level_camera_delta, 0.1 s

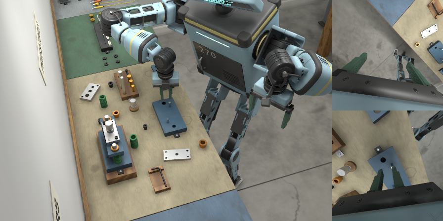R -42 1092 1147, -1 100 0, 100 1 3, 25. L 296 856 795, 0 100 0, -74 0 68, 110. Base. Camera 2060, -3 72 70, 100 4 0

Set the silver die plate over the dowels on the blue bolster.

R458472515500504500533 L500500501500500500500 B500500500
